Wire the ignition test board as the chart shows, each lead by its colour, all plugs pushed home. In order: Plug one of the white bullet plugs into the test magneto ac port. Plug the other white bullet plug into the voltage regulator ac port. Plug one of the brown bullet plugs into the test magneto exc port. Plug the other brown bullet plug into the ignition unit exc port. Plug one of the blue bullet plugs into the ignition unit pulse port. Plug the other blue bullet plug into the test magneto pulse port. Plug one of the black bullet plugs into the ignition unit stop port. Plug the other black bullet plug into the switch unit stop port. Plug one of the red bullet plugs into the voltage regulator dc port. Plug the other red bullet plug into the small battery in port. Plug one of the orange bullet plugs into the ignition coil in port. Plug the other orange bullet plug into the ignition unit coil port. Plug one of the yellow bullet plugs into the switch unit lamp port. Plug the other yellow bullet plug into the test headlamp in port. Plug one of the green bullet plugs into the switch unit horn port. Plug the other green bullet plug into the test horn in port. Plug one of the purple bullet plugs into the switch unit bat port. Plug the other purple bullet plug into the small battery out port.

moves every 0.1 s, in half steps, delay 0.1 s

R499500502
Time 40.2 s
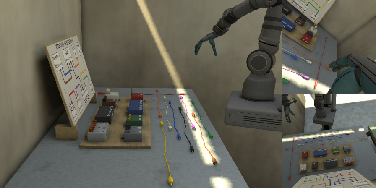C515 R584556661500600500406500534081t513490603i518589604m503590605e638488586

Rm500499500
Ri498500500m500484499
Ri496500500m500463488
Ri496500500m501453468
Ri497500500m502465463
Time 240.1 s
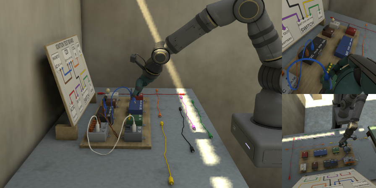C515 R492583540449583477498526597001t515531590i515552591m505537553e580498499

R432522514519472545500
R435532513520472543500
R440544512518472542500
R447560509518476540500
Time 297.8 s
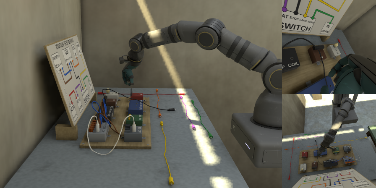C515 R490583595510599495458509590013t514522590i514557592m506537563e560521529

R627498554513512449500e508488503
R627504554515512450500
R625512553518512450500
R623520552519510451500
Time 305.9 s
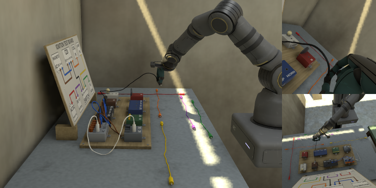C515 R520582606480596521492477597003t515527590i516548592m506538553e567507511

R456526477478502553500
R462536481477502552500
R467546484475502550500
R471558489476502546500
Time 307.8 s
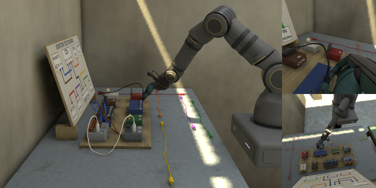C515 R502599600437578501500499600003t517527591i515548592m506538553e566511526

R470520495
R487516499
R496514500
R498510499
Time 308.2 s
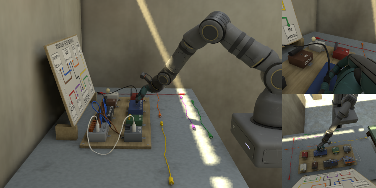C515 R496602599438578501500498600003t517527591i515548592m506538553e562516524

R500508500
Rt500515491
R500504500
hold
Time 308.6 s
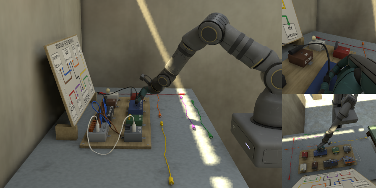C515 R496603599438578502500498600003t517527591i515548592m506538553e562517524

hold
Rt500517490i504484489
hold
R500504500i504484488
R498506499
R498508499
R499510497
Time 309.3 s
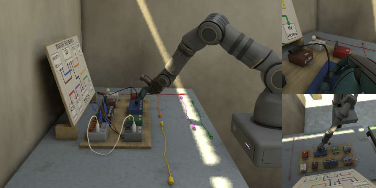C515 R496603599438578502500498600003t517527591i515548592m506538553e562517525

R501510498
R501512498
hold
hold
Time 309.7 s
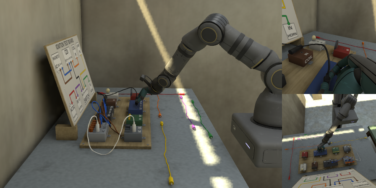C515 R496603599437578502500498600003t517527591i515548592m506538553e561517525

hold
hold
R498506499t499509495i502491495
R500502500t501500500i500499500
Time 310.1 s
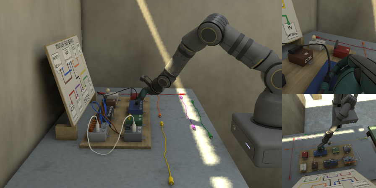C515 R496604599437578502500498600003t517527591i515548592m506538553e561517525

R500500500500500500500t500499500i500501500
R500498500501500498500t500498500i499502500
R497494501500500488500t499498500i499502500
R497490501499500476500t499497500i499503500
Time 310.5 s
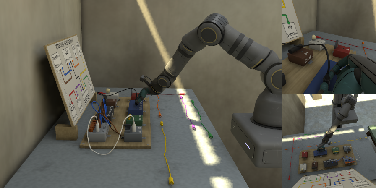C515 R496604599438578502500498600006t517525591i515549592m506538553e561517524

R497486501498500466500t500496500i500504500
R498484499498500458500t499499500i499504500m500499503
R500484500498502458500t499501500i500503500m500499506
R498482499499502457500t498502500m500498506e497506498
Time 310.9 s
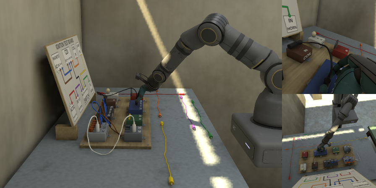C515 R496602599452588501500499600011t516522591i515554592m506537554e561517523

R500482500499502457500m500500505e495508504
R498482499498500458500m500500504e495512508
R499486502498500470500
R500492500
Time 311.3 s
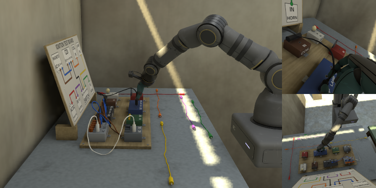C515 R496600599472596501501499600009t515524591i515555592m506536561e560518523

R500496500500500493500
hold
hold
hold
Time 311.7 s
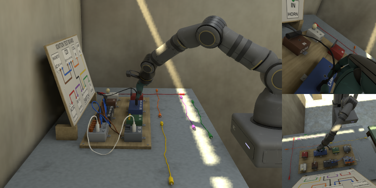C515 R497599599477597500501500600009t515524591i515555592m506536562e560519523

R499498502t500503500i500497500
Rt500505500i501495500
Ri501495500
R499500502i501495500
Ri500495500
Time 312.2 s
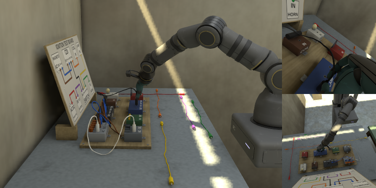C515 R496599599477597501501500600003t515528591i516550592m506536562e560519523

Rt500501500i500495500
R500502500t500503500i500495499
R501502498t500504500i500498500
R501504498t500504498i501495497
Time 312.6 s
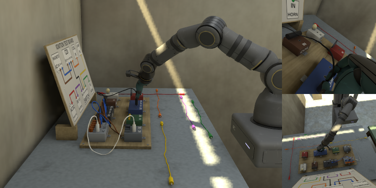C515 R496599599477597501501500600000t515529591i516545592m506536562e560520523

R501506498t501513492i503486491m500500498
R500510500t503521485i505479483m500500497
R500512500t504524483i506478481
R500514500m500500497
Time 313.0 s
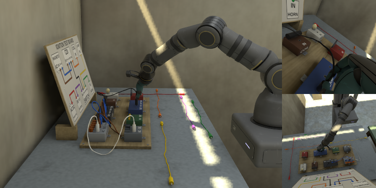C515 R496599599477597501501499600000t515530591i516545592m506536560e560519523

R500516500
R500520500m500500497
R500522500
R498524499
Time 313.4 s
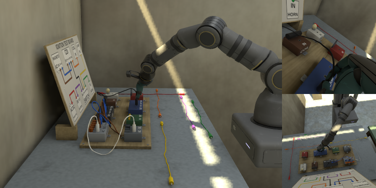C515 R496600599477597501500499600000t515530591i516545592m506537557e559520523

R498526499m500500498
hold
hold
Rm500501498
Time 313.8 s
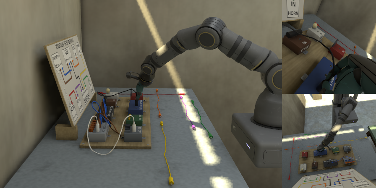C515 R496601599477597501501499600000t515530591i516545592m506537554e559520523

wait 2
R498512499t503522485i505480483m500500501
R498508499500500500500t501511493i502491492m499499504
R498504499t499498499i499506499m499498507
R500500500t499492501i498512500m500499507
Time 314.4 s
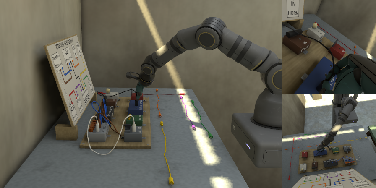C515 R497601599477597501501499600000t516530590i516546591m505537555e559520523

R504494500t499490502i498513501m500500505
R513486501t499492501i499508501m500501503
R524476499t500497500i500502500
R532464499t500500499
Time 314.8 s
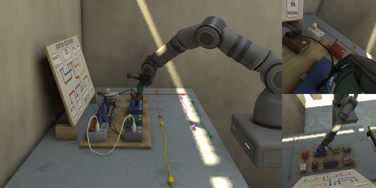C515 R497600599477597501500499600013t514521591i514558592m505536562e559520523

R533434500
R532406499
R526390500
R523386498
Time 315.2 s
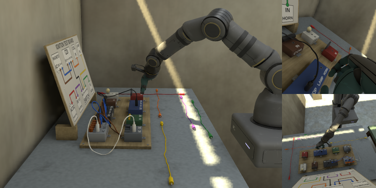C515 R502591599477597501500499600013t514522590i514557592m505537562e564513521

R517400499
R514416500
R509446501
R504470500
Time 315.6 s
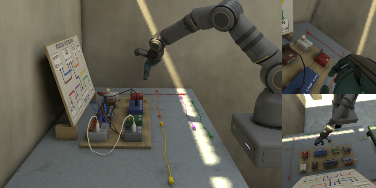C515 R505576598477597501500499600013t514522590i514557592m505537562e571505520

hold
hold
hold
hold
B500497500
